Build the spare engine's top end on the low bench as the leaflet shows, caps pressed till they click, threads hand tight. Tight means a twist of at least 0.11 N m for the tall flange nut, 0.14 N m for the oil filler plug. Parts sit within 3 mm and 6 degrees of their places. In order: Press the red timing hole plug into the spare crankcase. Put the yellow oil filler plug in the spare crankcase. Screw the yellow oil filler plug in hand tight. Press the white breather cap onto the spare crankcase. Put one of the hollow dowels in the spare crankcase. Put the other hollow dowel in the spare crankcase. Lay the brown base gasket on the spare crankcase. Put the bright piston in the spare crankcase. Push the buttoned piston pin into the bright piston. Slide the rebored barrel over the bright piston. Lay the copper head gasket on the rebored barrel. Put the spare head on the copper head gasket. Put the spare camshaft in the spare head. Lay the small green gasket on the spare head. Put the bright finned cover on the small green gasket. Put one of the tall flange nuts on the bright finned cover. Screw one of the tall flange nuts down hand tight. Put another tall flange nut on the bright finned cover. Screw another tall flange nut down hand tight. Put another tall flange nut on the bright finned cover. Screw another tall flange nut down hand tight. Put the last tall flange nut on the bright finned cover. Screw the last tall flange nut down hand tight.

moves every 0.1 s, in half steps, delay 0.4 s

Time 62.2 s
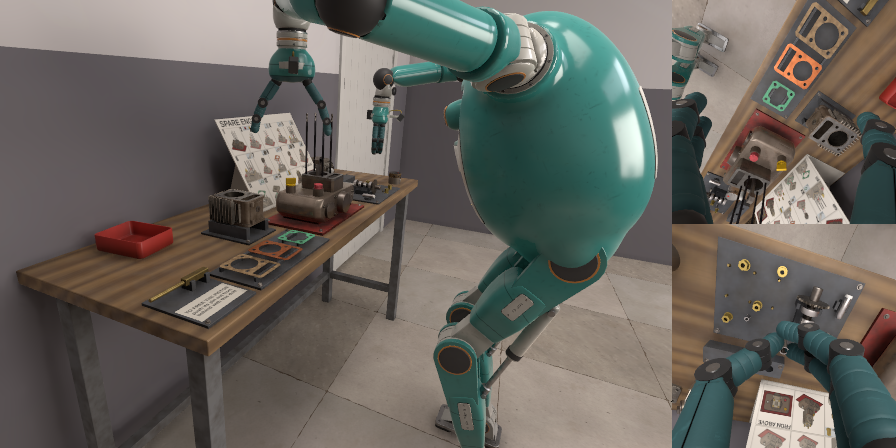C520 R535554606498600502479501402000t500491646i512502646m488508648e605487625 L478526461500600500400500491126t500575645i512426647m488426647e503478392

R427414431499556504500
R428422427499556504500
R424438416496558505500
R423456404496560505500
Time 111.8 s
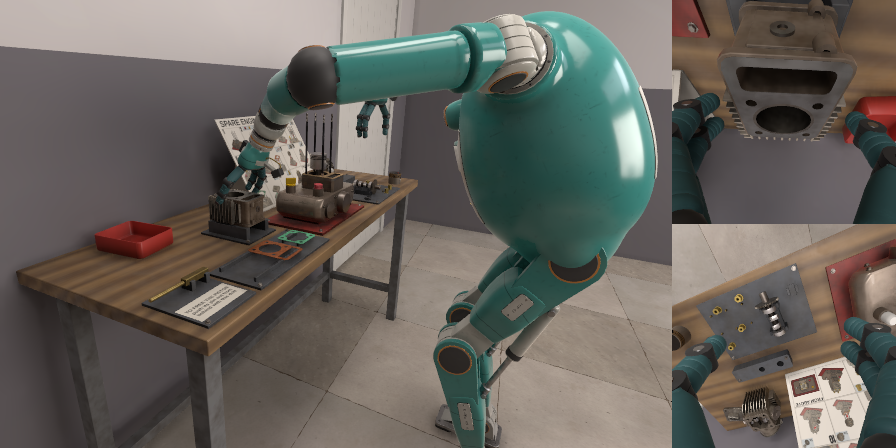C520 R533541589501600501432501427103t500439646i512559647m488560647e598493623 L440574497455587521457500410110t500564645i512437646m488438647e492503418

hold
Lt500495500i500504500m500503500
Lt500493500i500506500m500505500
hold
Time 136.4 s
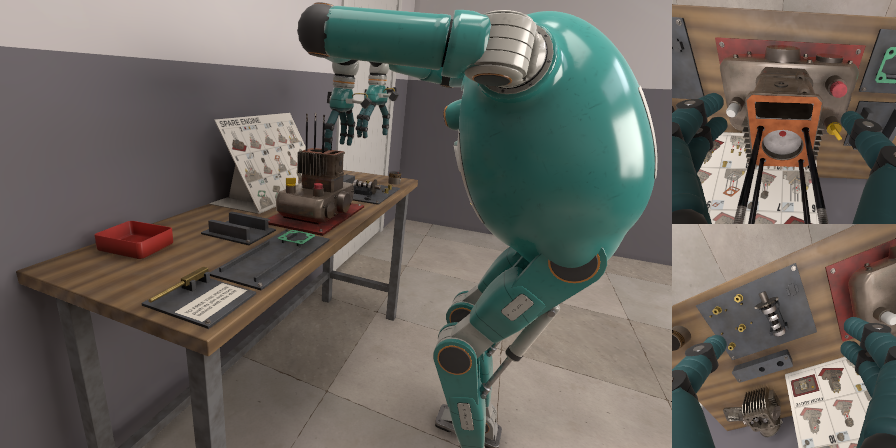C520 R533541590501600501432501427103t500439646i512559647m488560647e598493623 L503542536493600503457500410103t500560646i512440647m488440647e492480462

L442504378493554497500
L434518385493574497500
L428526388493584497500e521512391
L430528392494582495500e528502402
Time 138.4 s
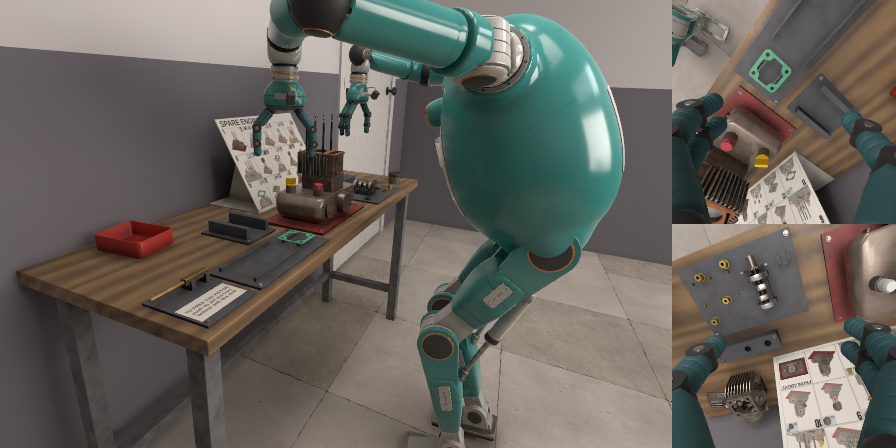C520 R515541598501600501437501422103t500439646i512559647m488560647e581493634 L470541481500600500403500476103t500561646i512440647m488440647e493476409

hold
hold
hold
hold
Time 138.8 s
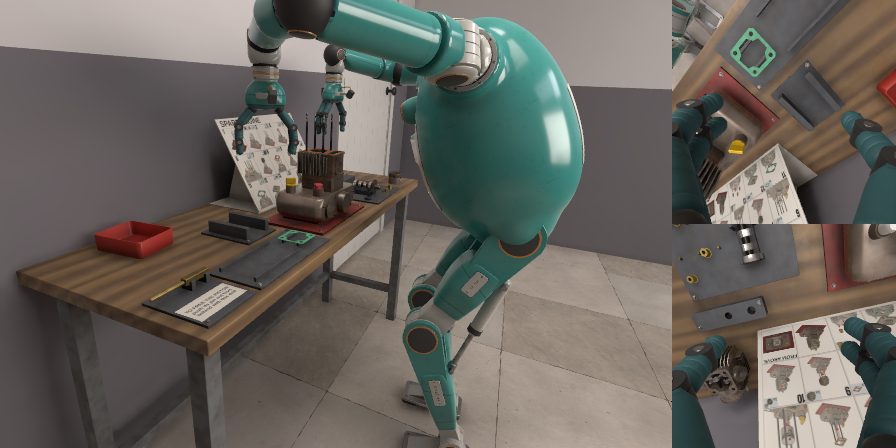C520 R497542606501600500443501418103t500439646i512559647m488560647e558493648 L460541486500600499405500469103t500561646i512440647m488440647e488476416

hold
hold
hold
hold
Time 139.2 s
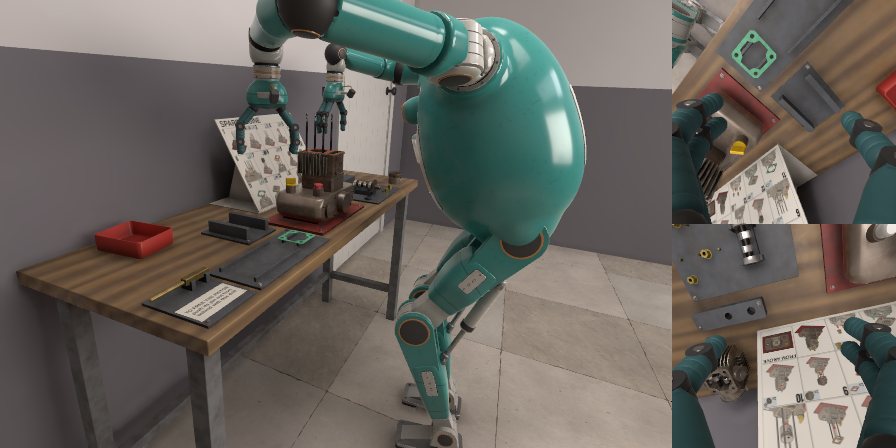C520 R499541604501600501443501418103t500439646i512559647m488560647e559493647 L461541485500600500405500469103t500561646i512440647m488440647e488476415

hold
R493516531502484501500t500493500i500507500m500507500
R488532562503466503500t500491500i500509500m500509500
R484544587504452501500i500508500m500508500
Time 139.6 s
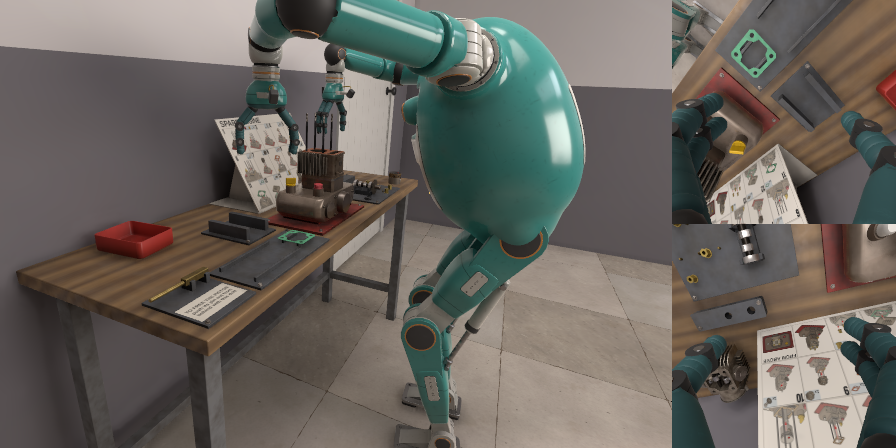C520 R499541604501600501443501418103t500439646i512559647m488560647e558493647 L461541485500600500405500469103t500561646i512440647m488440647e488476415

R481550600506446502500
R479554606509442502500
R479554609509440502500
R479554609507440501500
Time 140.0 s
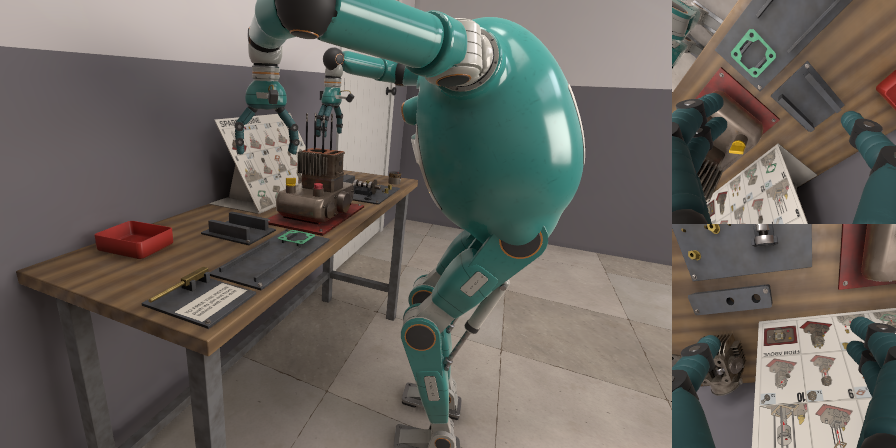C520 R496547616500600502461502408119t500431646i512568647m488568647e562494649 L461541485500600500405500469103t500561646i512440647m488440647e488476416

R480554607508442499500
R480554605510442500500
R481552600510444500500
R482544586508452499500
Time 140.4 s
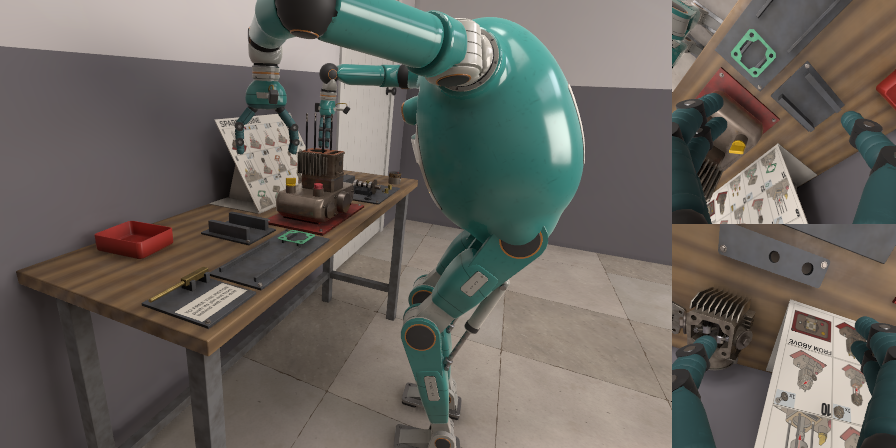C520 R491558639498600506503506400122t500430646i512569647m488569647e566496650 L461541485500600500405500469103t500561646i512440647m488440647e488476416

R484534567508462499500
R490518538504478501500
hold
R500500500502498501500
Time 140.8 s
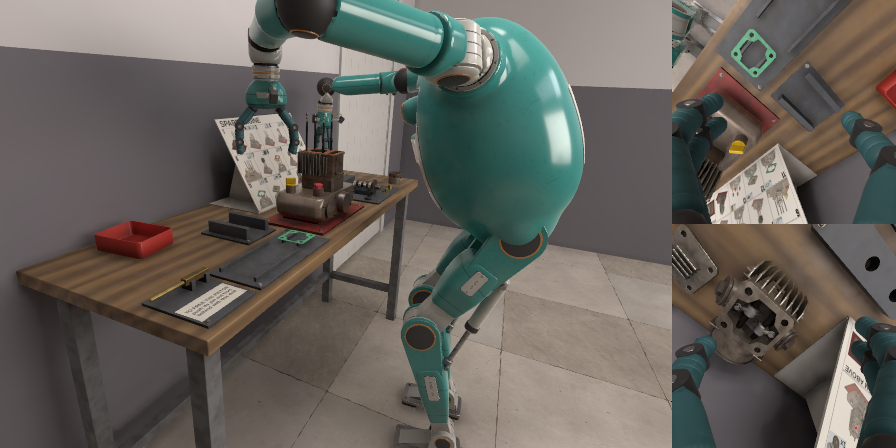C520 R488568658496599510538511408122t500430646i512569647m488569647e565500649 L461541485500600500405500469103t500561646i512440647m488440647e488476416

hold
hold
R498518499500502500500e496500499
R498534499
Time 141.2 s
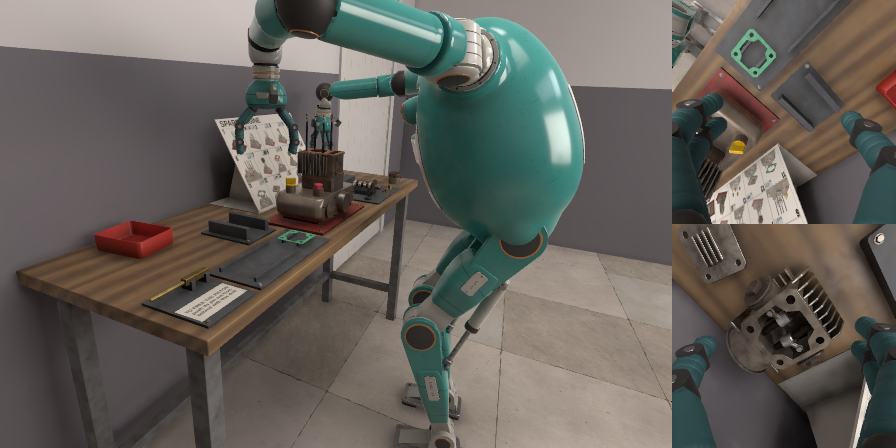C520 R486572665494599511551513415122t500430646i512569647m488569647e563502648 L461541485500600500405500469103t500561646i512440647m488440647e488476416

R501538498
R501532498
R500530500
R500524500
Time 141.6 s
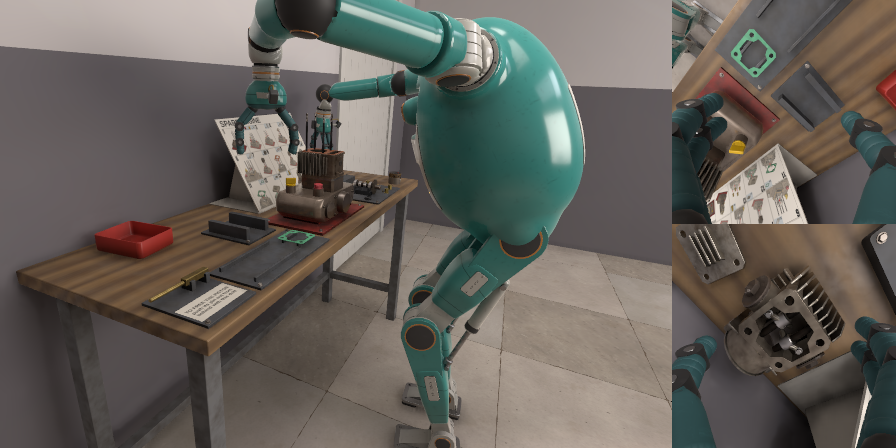C520 R486575665494599512550513415122t500430646i512569647m488569647e562503648 L461541485500600500405500469103t500561646i512440647m488440647e488477416

R500516500
hold
hold
hold
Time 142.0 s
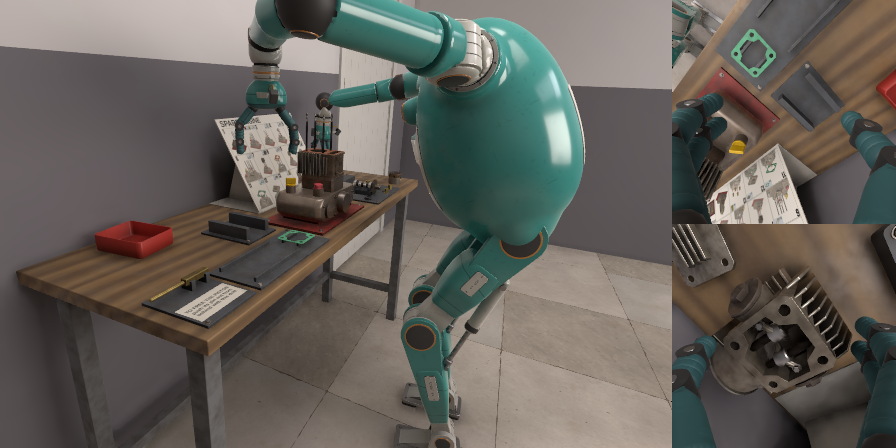C520 R486581665494599512550513415122t500430646i512569647m488569647e561505647 L461541485500600500405500469103t500561646i512440647m488440647e488477416

Rt500505500i500495500m500495500
hold
Rt500505500i500495500m500495500
Ri500495500m500495500
Rt500502500i500495500m500495500
Rt500502500i500501500m500501500
Rt500504501i500496501m500496501
Rt500517502i500485502m500485502
Rt500530502i500473502m500473502
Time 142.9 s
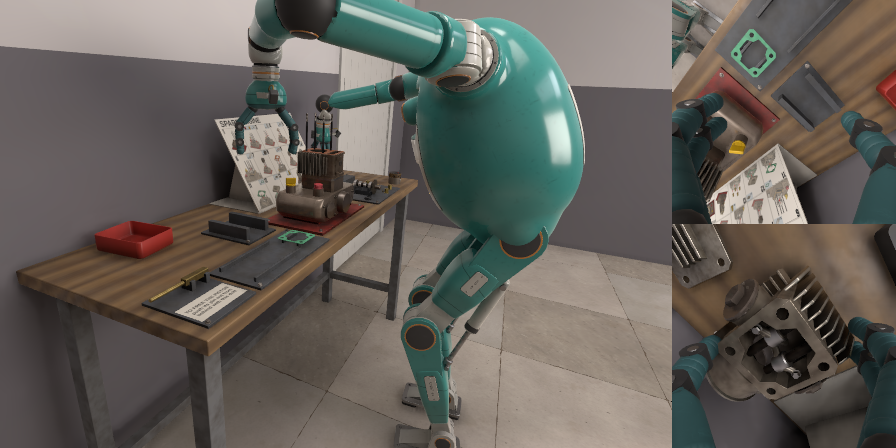C520 R486582664494599512550513415109t500436646i512562647m488562647e561506647 L461541485500600500405500469103t500561646i512440647m488440647e488477415

Rt500534500i500470501m500470501
Rt500535499i500469500m500471500
hold
Ri500469500
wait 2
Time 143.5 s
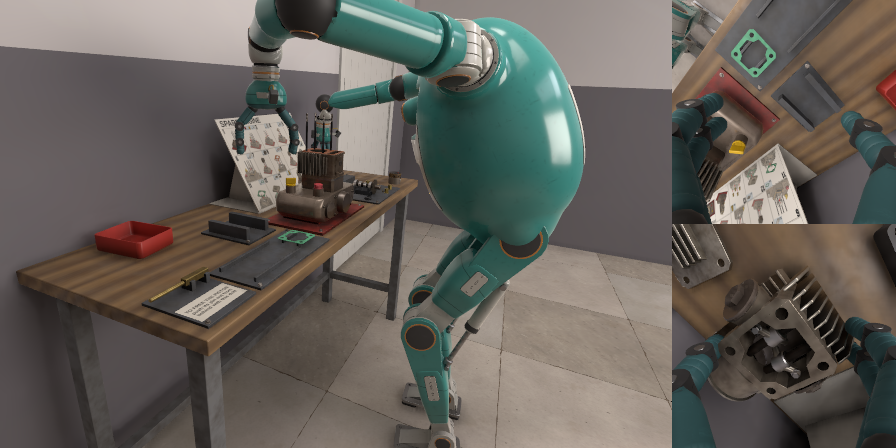C520 R486582665494599512550513414102t500441647i512560647m488559647e561506647 L461541485500600500405500469103t500561646i512440647m488440647e488477415

R500494500
R500486500
R500474500
R500458500
R497444500
R498430499
R498430499500506500500
R500434500499512502500
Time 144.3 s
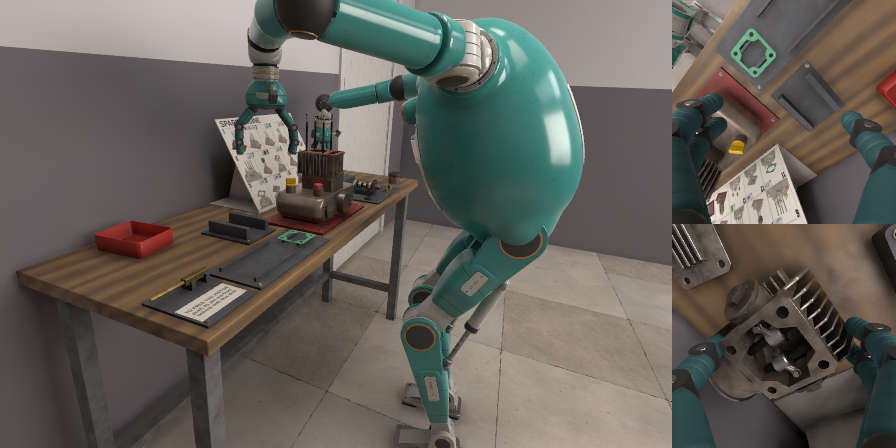C520 R486580665495599511550512415101t500441647i512560647m488558647e562505647 L461541485500600500405500469103t500561646i512440647m488440647e488477416

R501444498499520502500
R500444497497524503500
R500448497496526502500
R501448498496526502500
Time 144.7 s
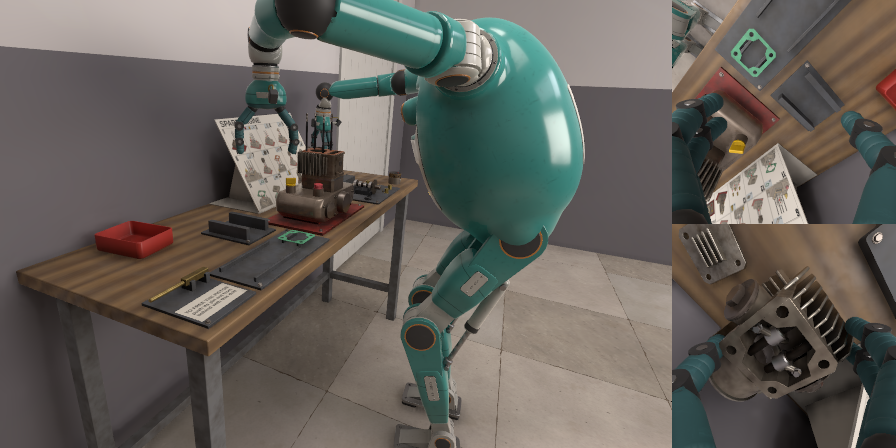C520 R486570665495599512549513414101t500441647i512560647m488558647e563501648 L461541485500600500405500469103t500561646i512440647m488440647e488476415

R499450494496526502500
R500452490496526502500
R501456483497526500500
R501458480497528500500
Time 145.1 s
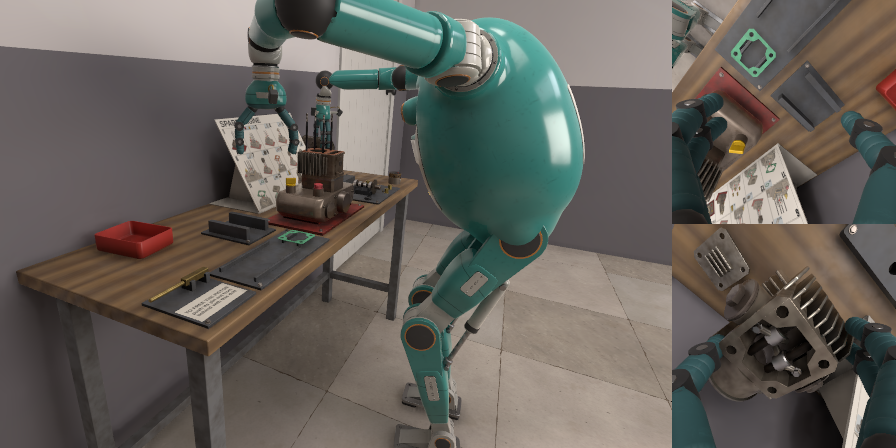C520 R486560665495599511534512407101t500441647i512560647m488558647e563497649 L461541485500600500405500469103t500561646i512440647m488440647e488476415

R500460474496528502500
R501462470497526503500
R502466466497526500500e500484500
R502468463497526500500e498486499
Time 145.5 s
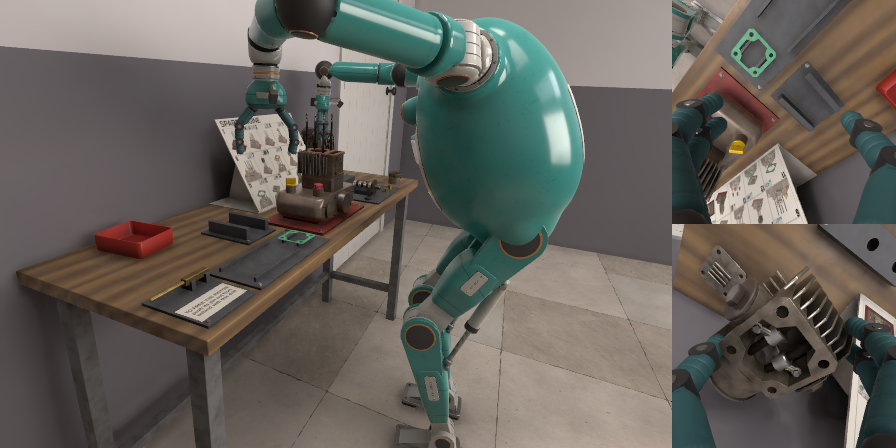C520 R486551663496600509515510402101t500441647i512560647m488558647e563494649 L461541485500600500405500469103t500561646i512440647m488440647e488476415

R500468462497526500500e498490499
R500470462497526500500e494492498
R501472460497526500500e498492499
R501468460496526502500e498490499
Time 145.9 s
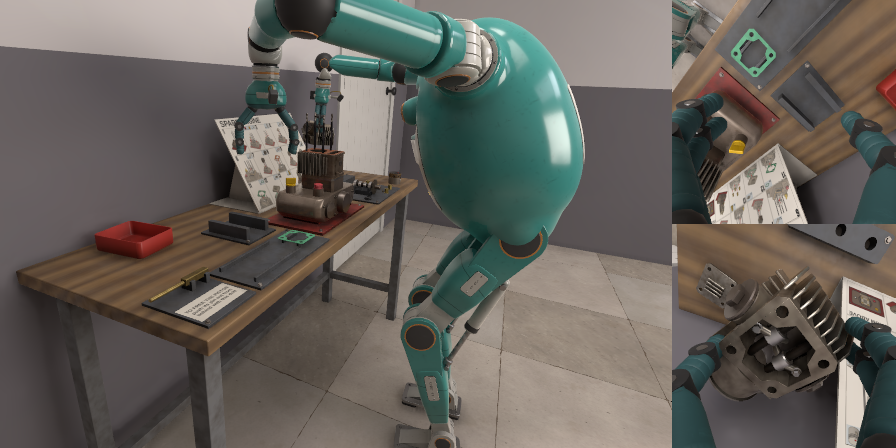C520 R486545657497600508494508400101t500441647i512560647m488558647e563491649 L461541485500600500405500469103t500561646i512440647m488440647e488477416

R501468460497526500500e494492498
R500468462497526500500e493492497
R500468462497526500500e493492497
R500468462497526500500e493492497
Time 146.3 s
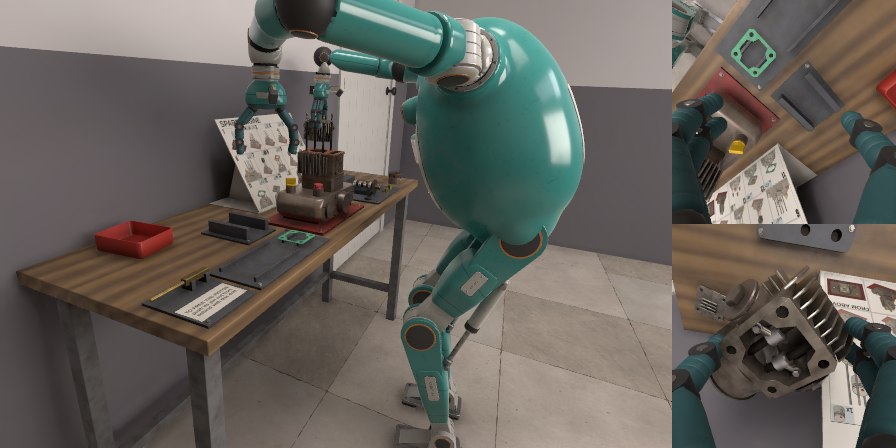C520 R486540649498600507474506403101t500441647i512560647m488558647e562490649 L461541485500600500405500469103t500561646i512440647m488440647e488476416

R501470460497526500500e488492496
R500468462497526500500e488492496
R500468462497526500500e491492495
R501470460497526500500e487494494
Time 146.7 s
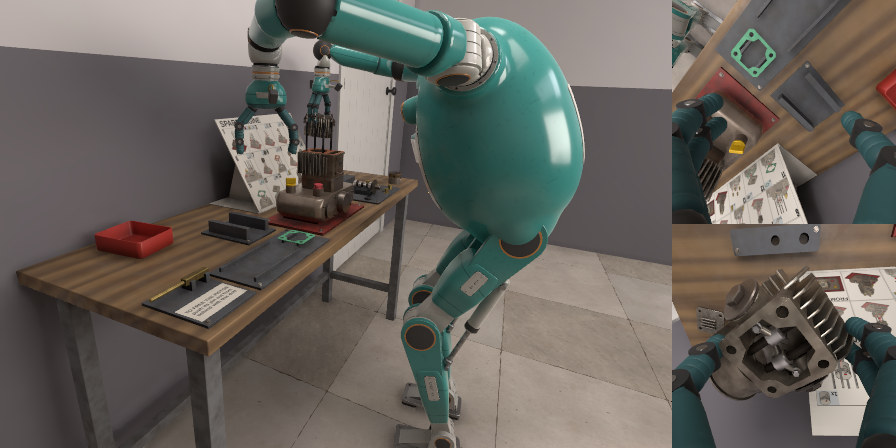C520 R486535640499600505453504412101t500441647i512560647m488558647e560488648 L461541485500600500405500469103t500561646i512440647m488440647e488476416

R501468460497526500500e491490495
R500470462497528500500e487490494
R500468462497526500500e485482493
R501468460498526499500e488476493
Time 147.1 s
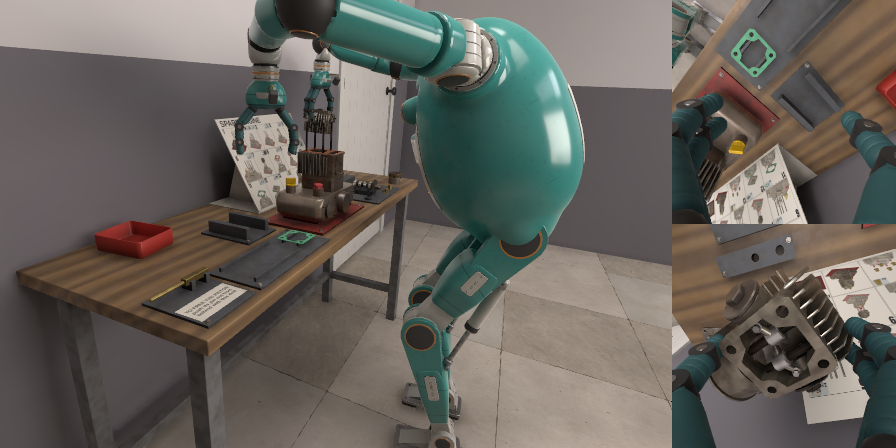C520 R486531633500600504439503421101t500441647i512560647m488558647e558488647 L461541485500600500405500469103t500561646i512440647m488440647e488476416

R501468460498526499500e488476493
R500472464497524500500e488486493
R500480477498516499500e491496495
Re497494497
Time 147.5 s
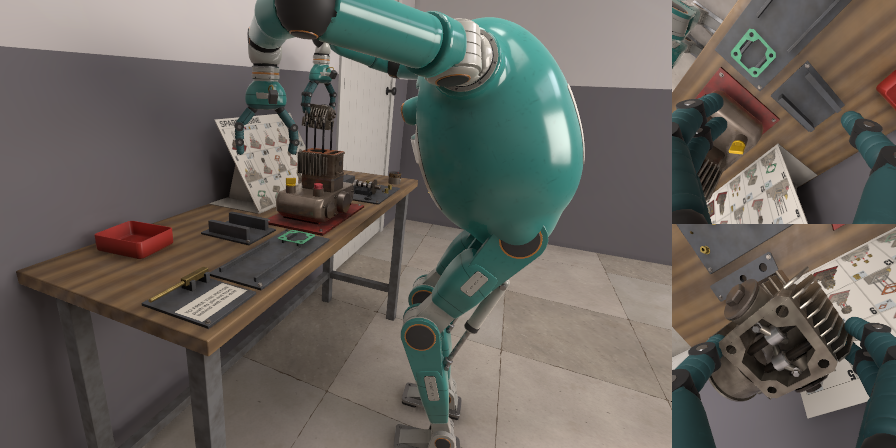C520 R486526625500600502424501435101t500441647i512560647m488558647e556486646 L461541485500600500405500469103t500561646i512440647m488440647e488477416

hold
hold
hold
hold
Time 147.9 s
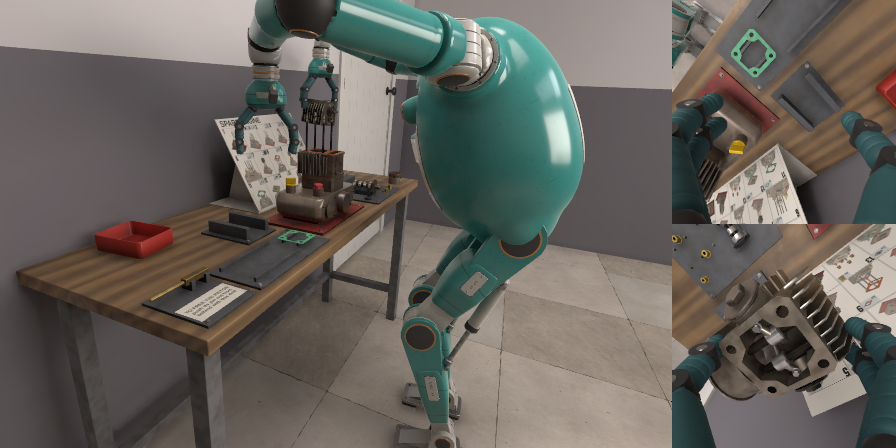C520 R486522618501600501414501449101t500441647i512560647m488558647e553483644 L461541485500600500405500469103t500561646i512440647m488440647e488477416

R501490498
hold
hold
R502482481499510502500i500468500e497484497
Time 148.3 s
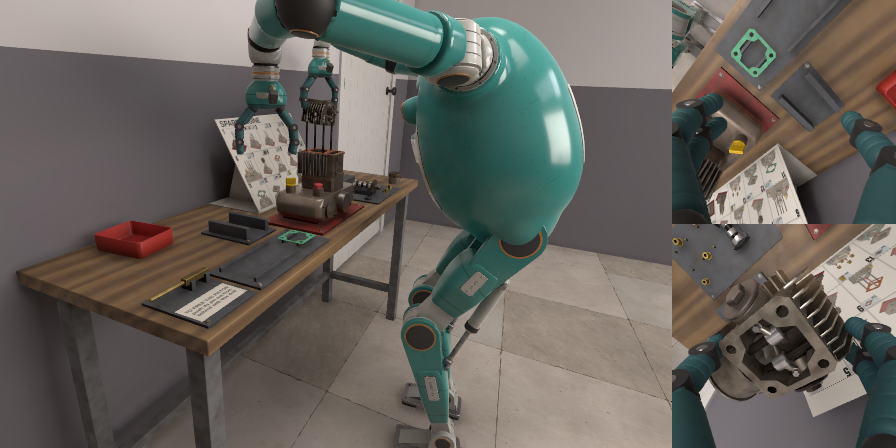C520 R486522618501600501414502449101t500441647i512560647m488558647e553483644 L461541485500600500405500469103t500561646i512440647m488440647e488476416

R502472466497522500500e492476494
R500466459497528500500e489474491
R500466462498528499500e488478490
R500470462498526499500e488478490
R500470462498526499500e484474487
R501468460498526499500e484478487
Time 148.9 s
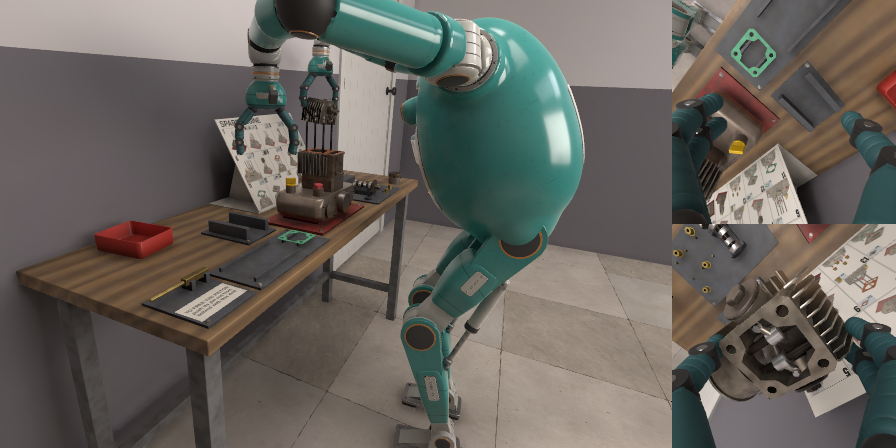C520 R487519613501600500409501458101t500441647i512560647m488557647e552479643 L461541485500600500405500469103t500561646i512440647m488440647e488476416

R501466460498526499500e483482486
R502468463498526499500e484486487
R500470462498526499500e483484486
R501470460498526499500e484476485
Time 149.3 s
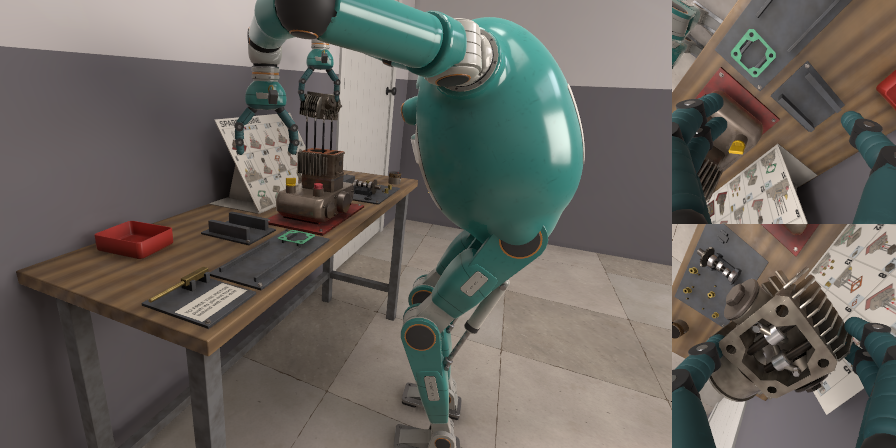C520 R487515606502600499403501475101t500441647i512560647m488557647e549476642 L461541485500600499405500469103t500561646i512440647m488440647e488477416

R501468460498526499500e491466485
R501466460498526499500e488468483
R502470463498526496500e485478483
R500474462498526496500e483488483
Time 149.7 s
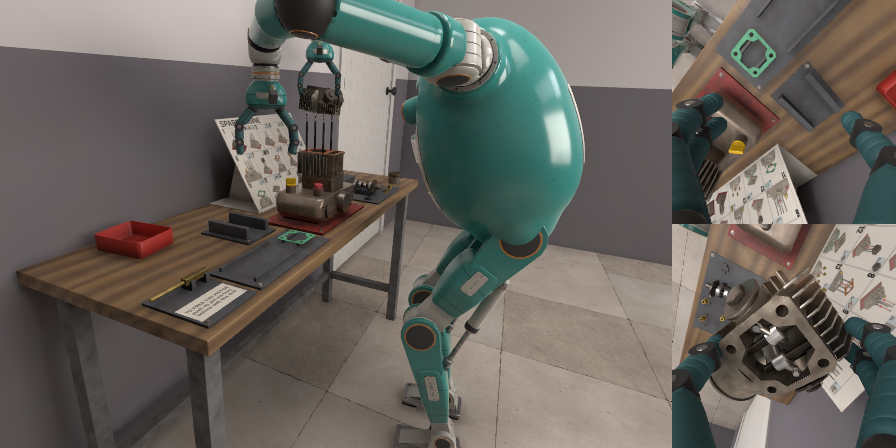C520 R487510597503600497400503497101t500441647i512560647m488557647e545472638 L461542485500600500405500469103t500561646i512440647m488440647e488477416

R500474462498526499500e483488483
R501476460498526499500e485484483
R503478458500528497500e482486481
R501478457500526497500e482482478
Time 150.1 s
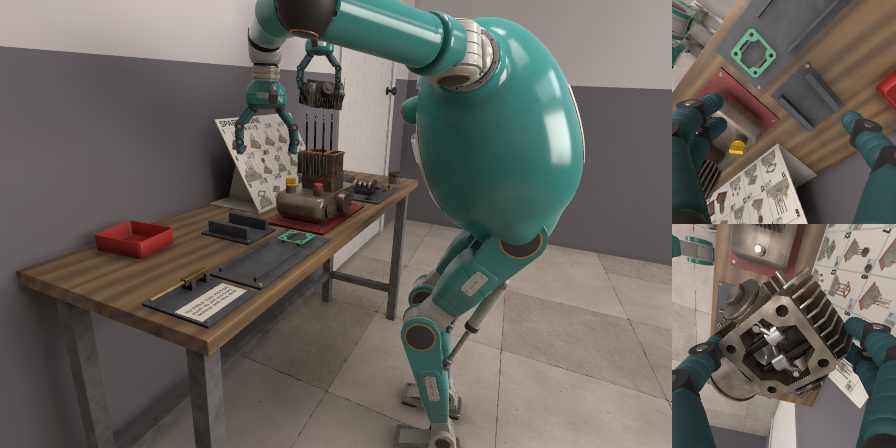C520 R487505589504600496402505517101t500441647i512560647m488557647e542467634 L461541485500600500405500469103t500561646i512440647m488440647e488477416

R500484459498526496500e484490482
R501484457498526499500e485484480
R503488458500526497500e484486479
R502486456500526497500e484488479
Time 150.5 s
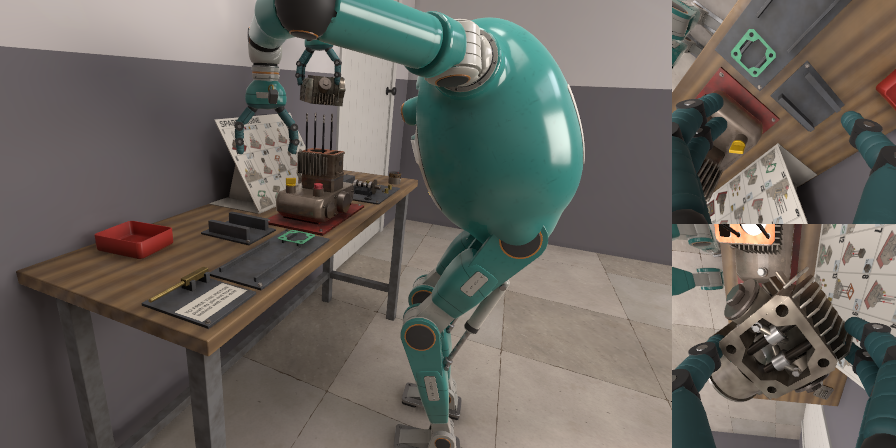C520 R487502581504600494406506534101t500441647i512560647m488557647e539465632 L461541485500600500405499469103t500561646i512440647m488440647e488476415

R502490456498526496500e484490479
R502490456498526496500e484492479
R501490457500526497500e483488476
R501494457500526497500e483490476
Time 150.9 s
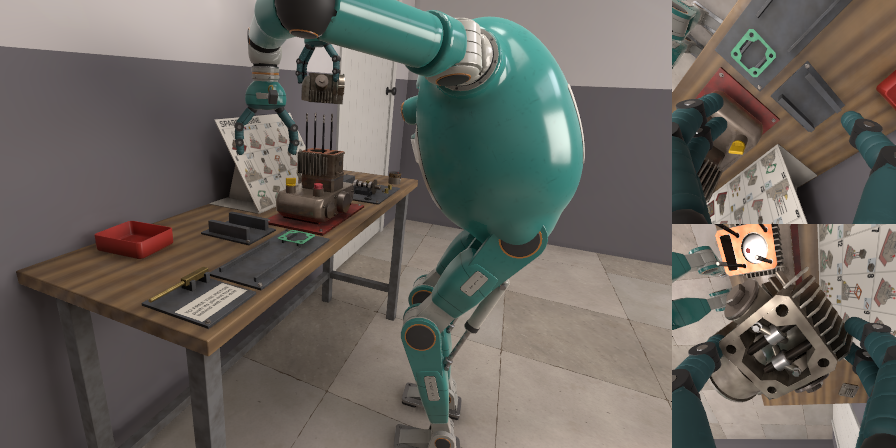C520 R487501571505600493416508554101t500441647i512560647m488557647e534462626 L461541485500600500405500469103t500561646i512440647m488440647e488476416

R502490456500526497500e484486475
R502490456498526496500e486486476
R502492456498526496500
R501498460500524497500
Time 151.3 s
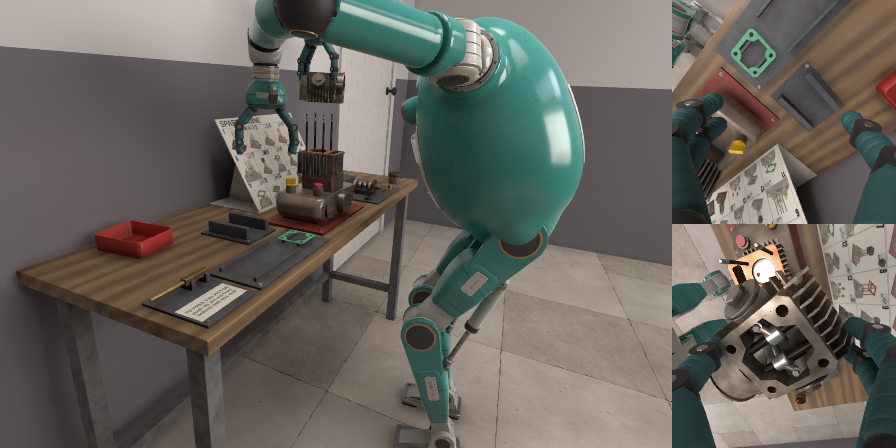C520 R487501563506599492427510568101t500441647i512560647m488557647e531461623 L461541485500600500405500469103t500561646i512440647m488440647e488476416

R502504463500518497500
R502508466498510499500
R503510471500504500500
R501508480
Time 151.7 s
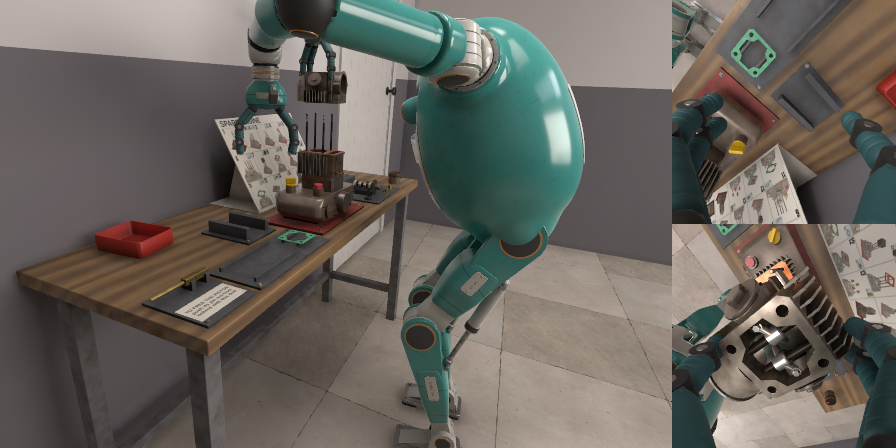C520 R487501554506599490442512581101t500441647i512560647m488557647e528459617 L461541485500600500405500469103t500561646i512440647m488440647e488476416

R500506487
R501498493
R503494497
hold
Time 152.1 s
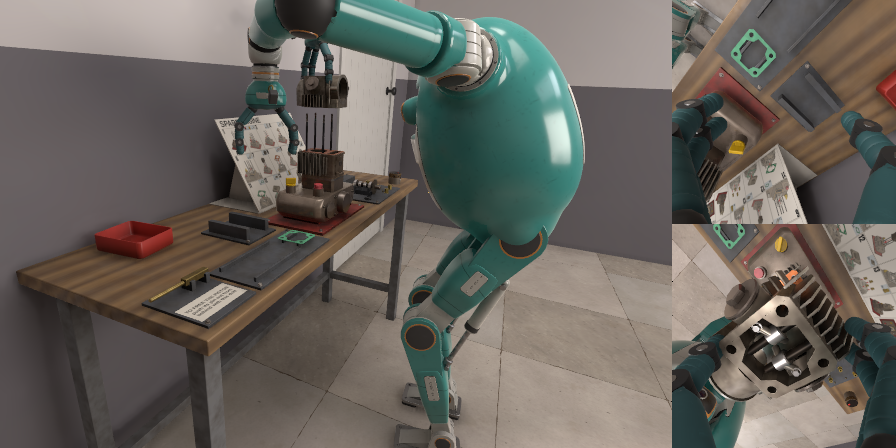C520 R488504546506599490450512586101t500441647i512560647m488557647e525460613 L461541485500600500405500469103t500561646i512440647m488440647e488476416

hold
R502492501
R502496501500502503500
R503500503499504507500
